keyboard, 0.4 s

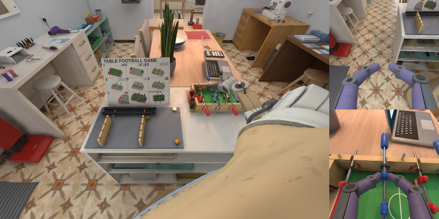R 330 563 713, -2 65 76, 100 0 2, 5, tips 0 -11 145, 0 11 146. L -542 438 -27, -7 64 76, 100 0 9, 17, tips 0 17 146, 0 -17 146. Base. Head -40 48. Camera 647, 0 74 67, 100 0 0

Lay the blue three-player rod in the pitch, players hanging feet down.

R> d2 f6 w1 e1 x5
